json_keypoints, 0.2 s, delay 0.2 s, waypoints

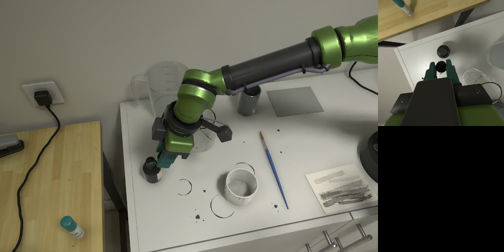R 472 373 116, 25 20 -95, 62 -78 0, 27. Camera 257 610 667, 32 -49 -81, -83 -56 2
{"arm": {"points": [442.8, 349.5, 230.2, 457.8, 391.4, 116.4, 487.0, 354.8, 116.3]}}

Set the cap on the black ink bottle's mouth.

{"arm": {"points": [472.3, 360.7, 219.8, 490.2, 401.4, 106.3, 516.7, 367.2, 106.4]}}
